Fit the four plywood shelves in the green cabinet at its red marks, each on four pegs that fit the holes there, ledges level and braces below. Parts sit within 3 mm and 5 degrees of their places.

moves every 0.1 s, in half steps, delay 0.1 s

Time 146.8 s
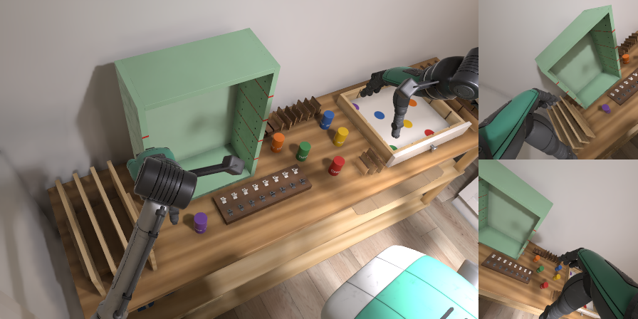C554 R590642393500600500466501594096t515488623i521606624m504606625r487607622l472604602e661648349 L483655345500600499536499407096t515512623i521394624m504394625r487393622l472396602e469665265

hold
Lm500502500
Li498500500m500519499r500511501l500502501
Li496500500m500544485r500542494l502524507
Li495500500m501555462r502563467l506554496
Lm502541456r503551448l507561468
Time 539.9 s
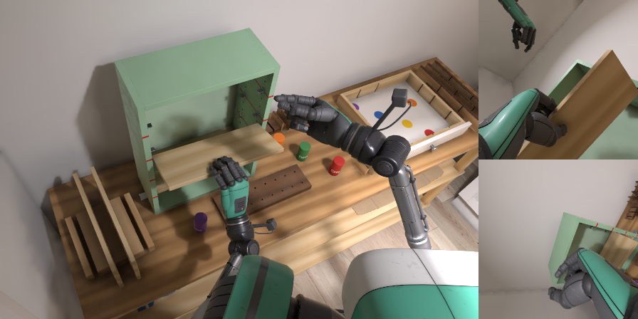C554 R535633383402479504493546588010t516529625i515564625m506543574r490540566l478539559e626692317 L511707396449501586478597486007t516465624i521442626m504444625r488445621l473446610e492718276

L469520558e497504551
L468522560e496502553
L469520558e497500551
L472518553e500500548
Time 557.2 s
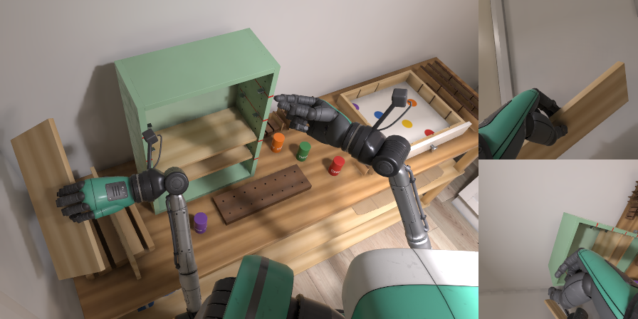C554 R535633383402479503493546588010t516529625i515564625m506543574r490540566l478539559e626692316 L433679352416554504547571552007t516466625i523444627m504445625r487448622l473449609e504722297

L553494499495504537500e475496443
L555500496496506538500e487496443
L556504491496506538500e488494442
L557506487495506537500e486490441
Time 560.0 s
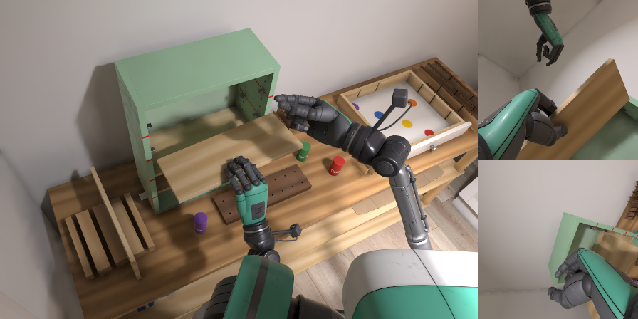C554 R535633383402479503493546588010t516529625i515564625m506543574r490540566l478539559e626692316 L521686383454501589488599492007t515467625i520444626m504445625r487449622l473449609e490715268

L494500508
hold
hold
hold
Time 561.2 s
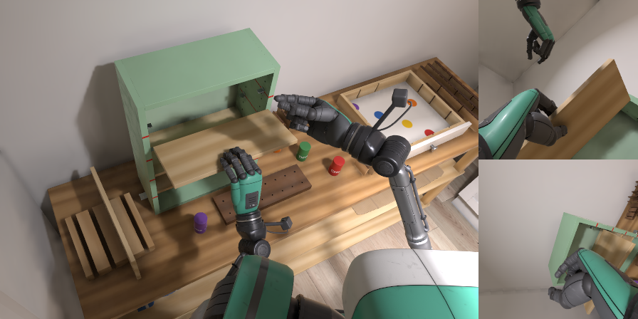C554 R535633383402479503493546588010t516529625i515564625m506543574r490540566l478539559e626692317 L518686389456501590481598490007t515467625i520444626m504445625r488449622l473449609e488715272

L478508541e497504529
L475510546e496504536
L472512553e495504540
L469512558t498475491i495517492m500499500r500504498l502502499e495504544
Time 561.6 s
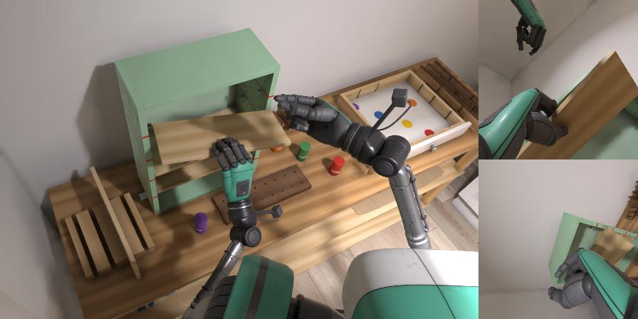C554 R535633383402479503493546588010t516529625i515564625m506543574r490540566l478539559e626692316 L513688399456501590481598490007t517468625i524446626m504445625r488448622l472448610e487716278

L466512562m500504497l503502499e495502547
L468512563i498516493e494500549
L470512559t502474491i503513496l503503499
L471514555
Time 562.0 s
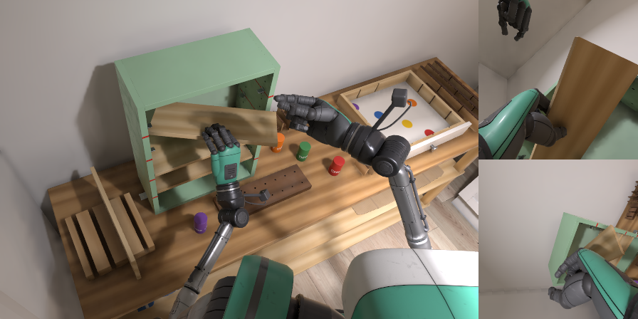C554 R535633383402479503493546588010t516529625i515564625m506543574r490540566l478539559e626692316 L506691411456500590481598490007t513469625i519446625m504446624r487448622l473447610e485716288

L468512556t503474491i500514494m500502499l500502499
L470512552
L475510546t504472490i500512495m500503499l499502499
L471514551
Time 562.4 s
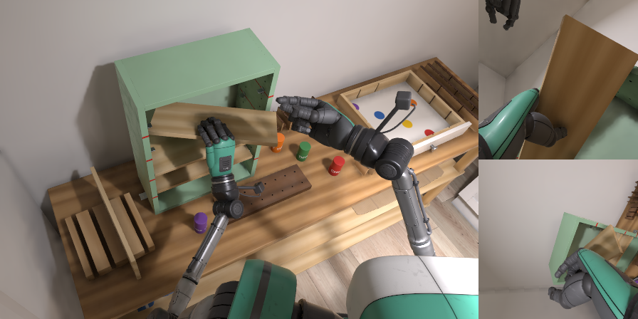C554 R536632381402479503493545589010t516529625i515564625m506543574r490540566l478539559e626692316 L503692417457500590481598491007t513470626i520447625m504447624r487449622l473448609e485716294

L471516551
hold
hold
L492512519498500499500 B500500500
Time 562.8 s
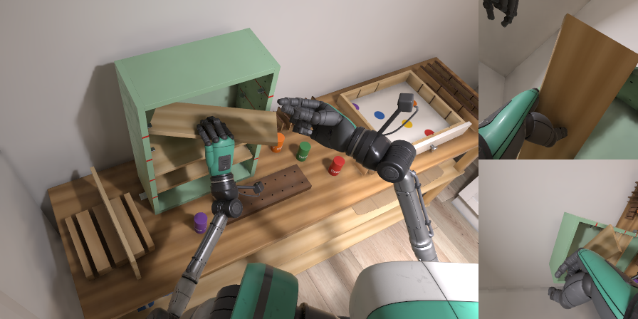C554 R537631380402479503493545589010t516529625i515564625m506543574r490540566l478539559e626692316 L503692417458501591482598491007t514470626i519448625m504447624r487449622l472448609e485716295

hold
hold
hold
hold
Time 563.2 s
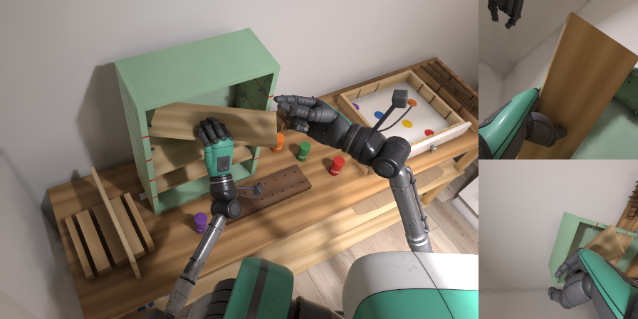C554 R535632382402479503493546589010t516529625i515564625m506543574r490540566l478539559e626692316 L503693417459502591483598490007t514469625i519447626m504447624r487449622l472448609e484716293

hold
L496504514
L501504506
L511504491
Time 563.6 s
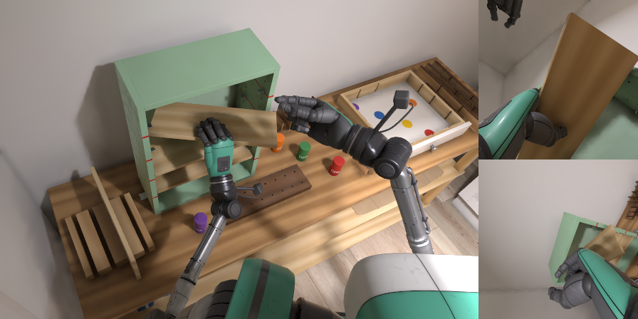C554 R535632382402479503493546589010t516529625i515564625m506543574r490540566l478539559e626692316 L503693417459502591483598490007t514469625i519447626m504447624r487449622l472448609e484716293

L524504475
L535500458
L544498452502500501500
L551496462504506501500
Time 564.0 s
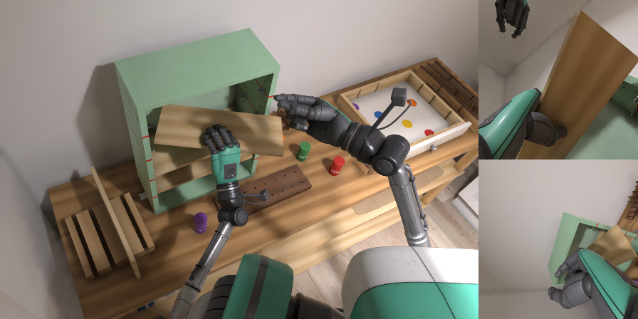C554 R535633384402479503493546588010t516529625i515564625m506543574r490540566l478539559e626692316 L509694411458502591482598490007t514468625i519446626m504447624r487449622l472449609e486717289

L557496480506514499500e496498502
L564496490507520500500
L570496491507524500500
L576496490507524500500
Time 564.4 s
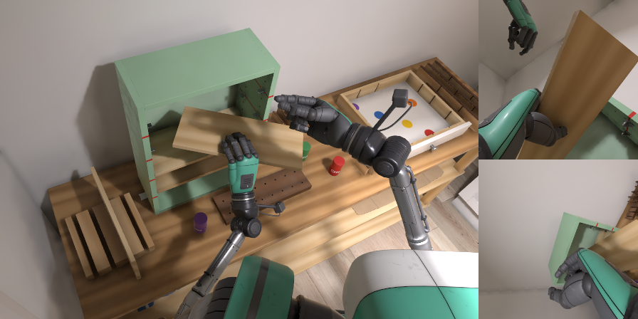C554 R535633383402479503493546588010t516529625i515564625m506543574r490540566l478539559e626692316 L522694406469498595481598496007t514468625i519446626m504447624r487449622l472449609e486717288

L577494489507524500500
L575494488507524500500
L570494489507524500500
L560496492507520500500e498498528
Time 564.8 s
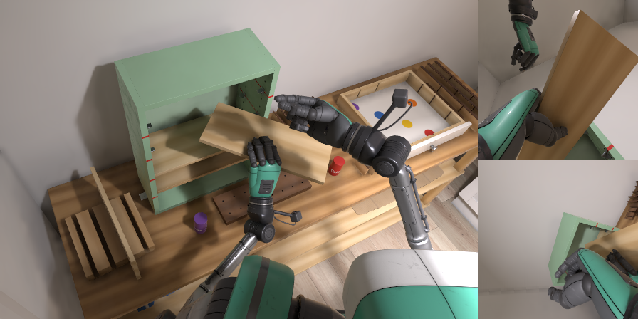C554 R535633383402479503493546588010t516529625i515564625m506543574r490540566l478539559e626692316 L539693404486493599481598504007t514468625i519446626m504447624r487449622l472449609e487717291

L550498493507518500500
L537498495504514501500
L524496497503508499500
L512496496
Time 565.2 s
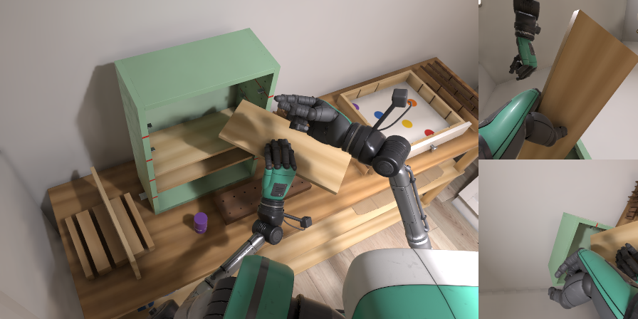C554 R535633383402479503493546588010t516529625i515564625m506543574r490540566l478539559e626692316 L550693403498489599482598510007t514468625i519446626m504447624r487449622l472449609e487717296

hold
hold
hold
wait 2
L508500496494500494500
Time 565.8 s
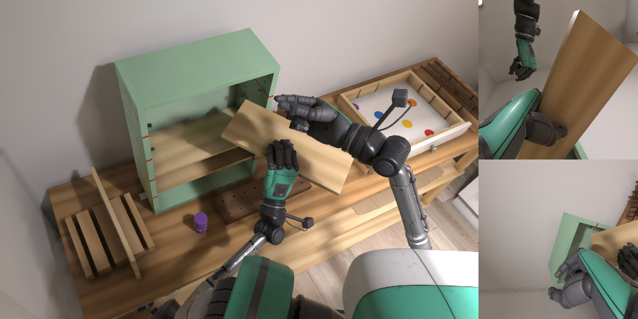C554 R535633383402479503493546588010t516529625i515564625m506543574r490540566l478539559e626692316 L551692403498489599482598511007t514468625i519446626m504447624r487449622l472449609e488717297

L516504494489500491500
L516502501493500493500
L512500510
L507498514498504499500
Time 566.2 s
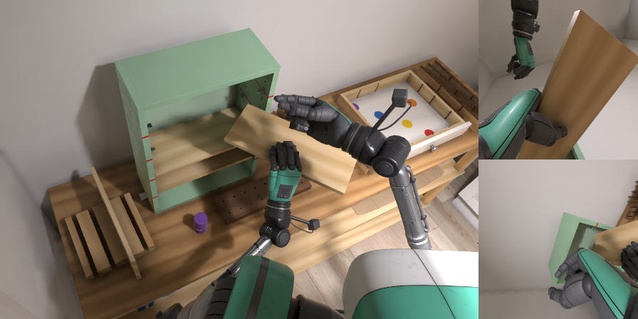C554 R535633383402479503493546588010t516529625i515564625m506543574r490540566l478539559e626692316 L553693402498494600487599506007t514468625i519446626m504447624r487449622l472449609e491718295

L506498513500508500500
L504498508500512500500
L505498503500516500500t502473490i501513494
L504496501500520500500
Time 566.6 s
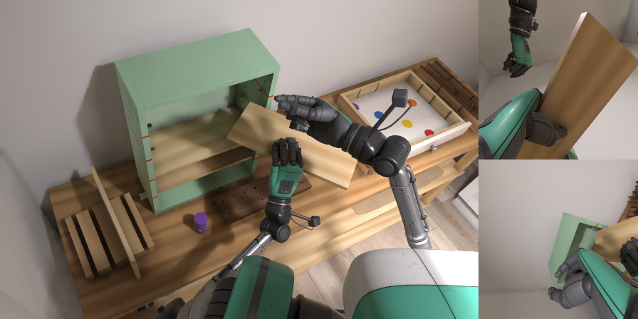C554 R535633383402479503493546588010t516529625i515564625m506543574r490540566l478539559e626692316 L555694405503494600487599506007t514468625i519446626m504447624r487449622l473449609e490718298

L503496502500522500500
L505498503501522498500
L506498506501524498500
L506498506500524500500
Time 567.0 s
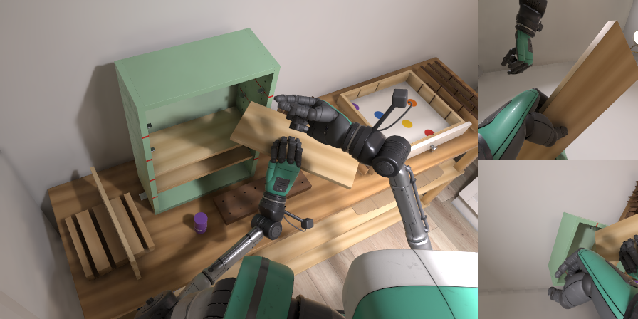C554 R535633383402479503493546588010t516529625i515564625m506543574r490540566l478539559e626692316 L556693406518494598489599508007t514468625i523446625m504447624r487449622l473449609e484714301

L504498505500522500500
L502498504501518498500
L502498504501514498500
L503498502500508500500
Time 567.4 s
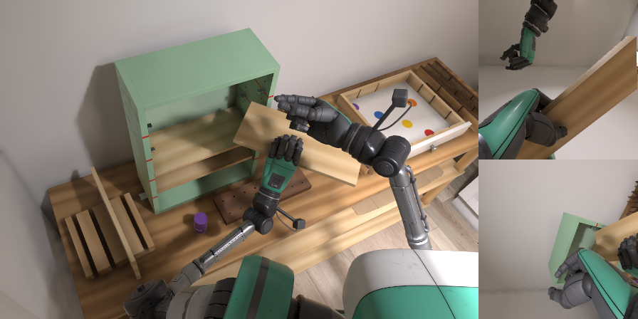C554 R535633383402479503493546588010t516529625i515564625m506543574r490540566l478539559e626692316 L557694407533494594491599509007t514468625i523446626m504447624r487449622l473449609e479710306

L502498501i497514494l501501500
L500496500500502500500
hold
hold
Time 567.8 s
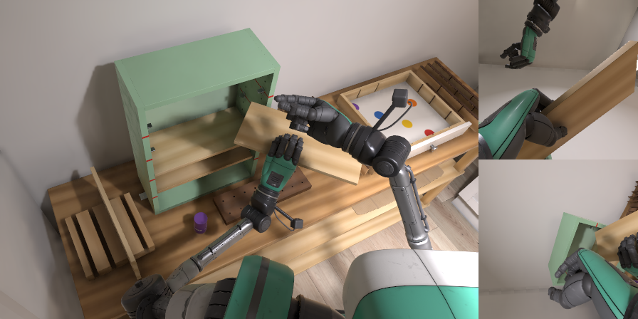C554 R535633383402479503493546588010t516529625i515564625m506543574r490540566l478539559e626692316 L558693407536494593491599510007t514468625i521446626m504447624r487449622l473449609e478709307

hold
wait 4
L497498491
L490498479500498500500
L472498470498490499500e482496469
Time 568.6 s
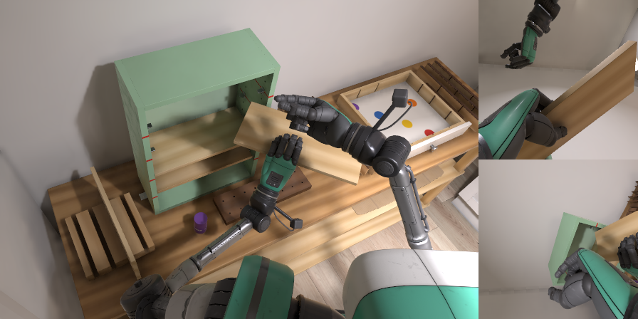C554 R535633383402479503493546588010t516529625i515564625m506543574r490540566l478539559e626692316 L557693406537494593491599510007t514468625i521446626m504447624r487449622l473450609e477709307

L458498465497478498500e483498453
L452498471496472499500e494504448
L451496480496470499500
L452498485496468499500
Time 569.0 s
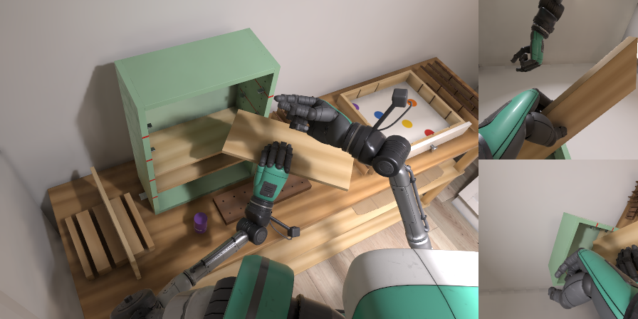C554 R535633383402479503493546588010t516529625i515564625m506543574r490540566l478539559e626692316 L549693400524497597491599506007t514468625i521446625m504447624r487448622l473449609e474708298

L449498486496466499500t504474490m501504498r501505498
L446498484494466498500
L444498482494466498500
L443498484494464498500
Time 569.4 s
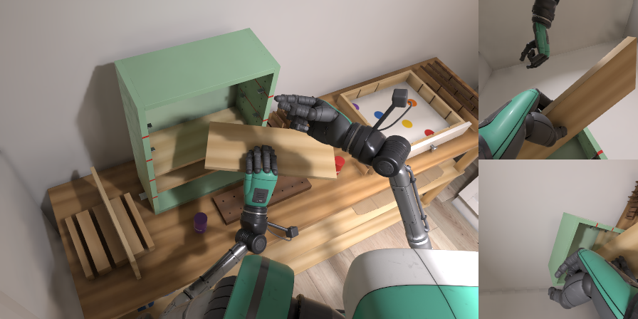C554 R535633383402479503493546588010t516529625i515564625m506543574r490540566l478539559e626692316 L537694397499501600490600499007t514468625i521446625m505447624r487449622l473450609e477711286

L445498485496464499500e526512464
L449498486496466499500e524510471
L451498487496468499500e527510474
L457498489496472499500e526510479
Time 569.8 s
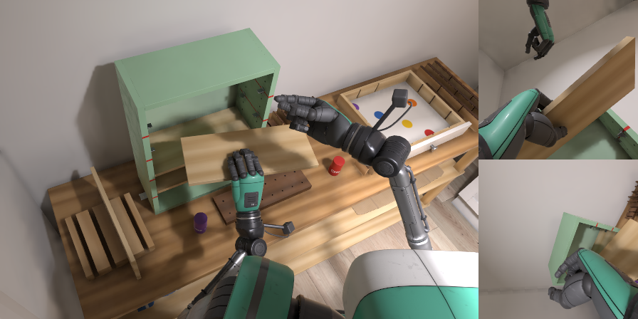C554 R535633383402479503493546588010t516529625i515564625m506543574r490540566l478539559e626692316 L524694394473505596492599493007t514468625i521446625m505447624r488449622l473450609e482713278

L465498491496476499500
L474498492498482499500
L482498495498488499500
hold
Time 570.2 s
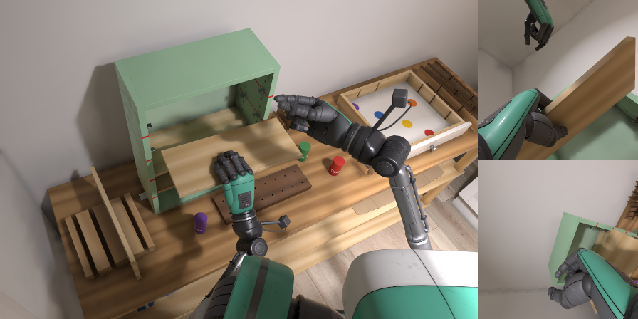C554 R535633383402479503493546588010t516529625i515564625m506543574r490540566l478539559e626692316 L515694391457508590494599488007t514468625i521446625m505447624r488449622l473450609e487715274

L498496499
hold
L501498498
hold
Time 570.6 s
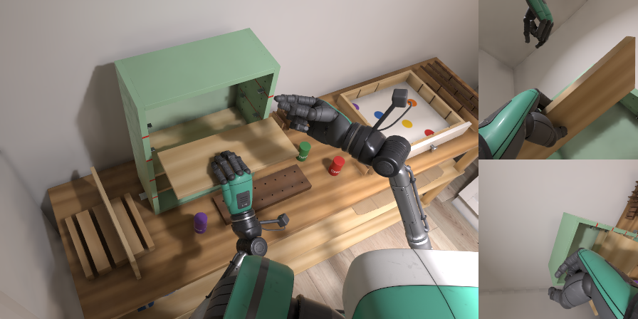C554 R535633383402479503493546588010t516529625i515564625m506543574r490540566l478539559e626692316 L514694391455509589494599487007t514468625i521446625m505447624r488449622l473450609e487716273

hold
L497498505502498501500
L492498509
L490498512500498500500
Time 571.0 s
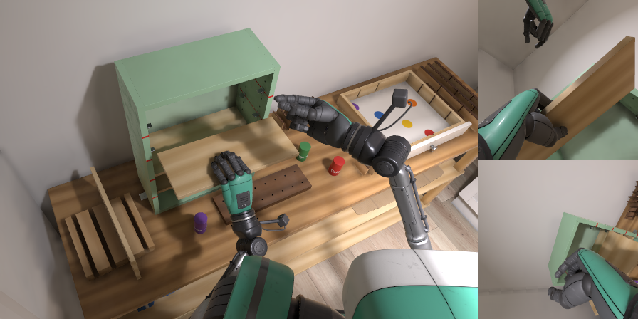C554 R535633383402479503493546588010t516529625i515564625m506543574r490540566l478539559e626692316 L514694392454508588494599488007t514468625i521446625m505447624r488449622l473450609e488716274

L491500511498496499500
L494498506
hold
hold
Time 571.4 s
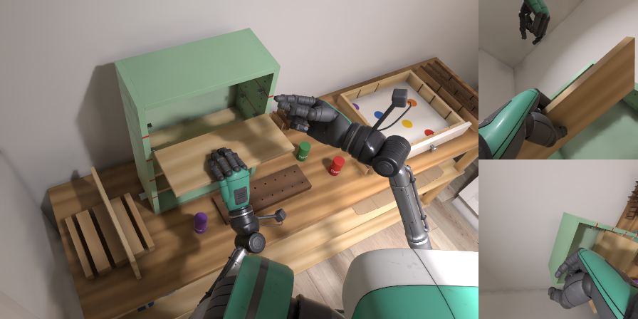C554 R535633383402479503493546588010t516529625i515564625m506543574r490540566l478539559e626692316 L511694394452509587494599487007t514468625i521446625m505447624r488449622l473450609e488716275

hold
L498498503
L496500509
L492500516
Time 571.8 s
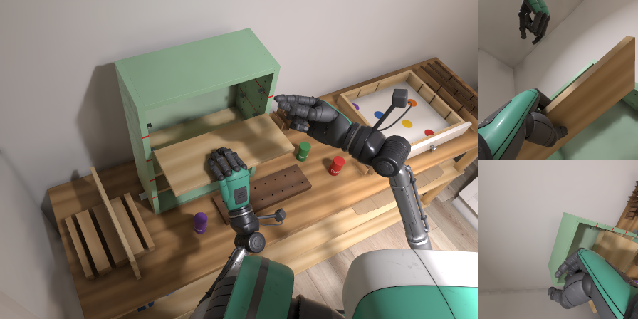C554 R535633383402479503493546588010t516529625i515564625m506543574r490540566l478539559e626692316 L511694394452509587494599487007t514468625i521446625m505447624r488449622l473450609e488716275

L487500523
L483500529
L480502537
L475502546
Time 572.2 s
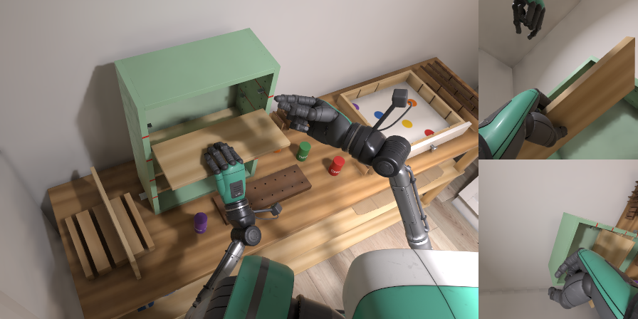C554 R535633383402479503493546588010t516529625i515564625m506543574r490540566l478539559e626692316 L509694399452509587494599487007t514468625i521446625m505447624r488449622l473450609e488717279

L472502553e492500545
L469504558
L466504562
L466504559
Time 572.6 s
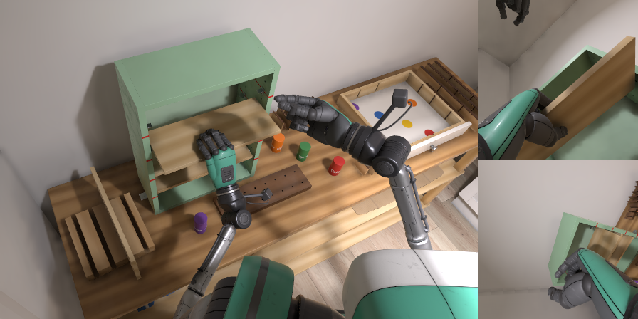C554 R535633383402479504493546588010t516529625i515564625m506543574r490540566l478539559e626692316 L502696411452509587494599487007t514468625i521446625m505447624r488449622l473450609e487717288

L471502555
L474502547
L478500541
L483500529
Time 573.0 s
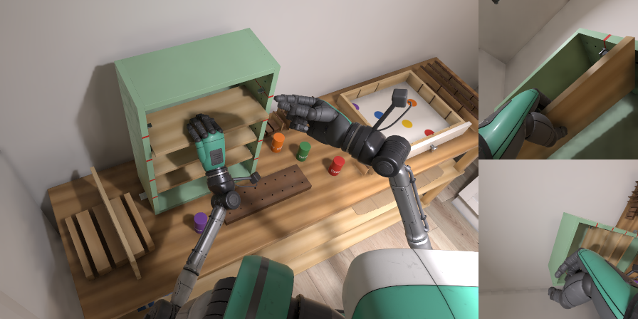C554 R535633383402479503493546588010t516529625i515564625m506543574r490540566l478539559e626692316 L495697423452509587494599487007t514468625i521446625m505447624r488449622l473450609e487716298

L488500521
L493500510
hold
hold
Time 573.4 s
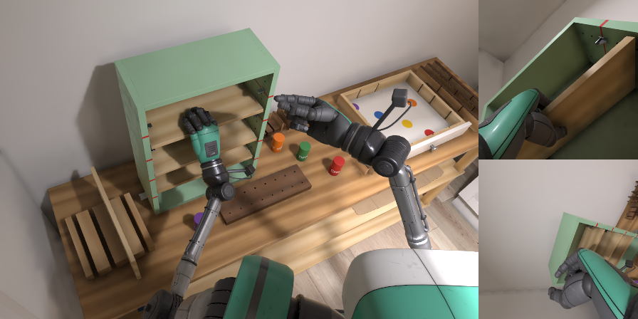C554 R535633383402479503493546588010t516529625i515564625m506543574r490540566l478539559e626692316 L493697429452509587494599487007t514468625i521446625m505447624r488449622l473450609e487716302

L501496498
hold
L500500500
L500504500504500498500
L500508500505500496500t504474491r501505497l499500500
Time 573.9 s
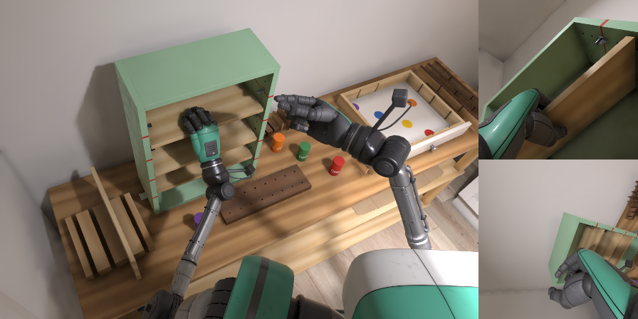C554 R535633383402479503493546588010t516529625i515564625m506543574r490540566l478539559e626692316 L492697429452509587494599487007t514468625i521446625m505447624r488449622l473450609e487716302

L501510498
L501514498
L501514498
L501512498
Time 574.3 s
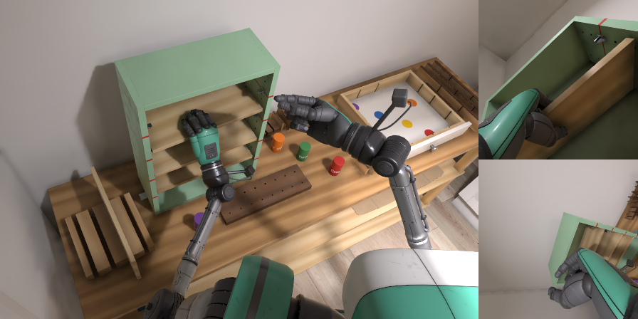C554 R535633383402479503493546588010t516529625i515564625m506543574r490540566l478539559e626692316 L492700429452508587496599489007t515469625i520446625m505447624r488450621l472450609e487716303

L501508498m499503499r501503498
L499504497
L496500495
L493498496
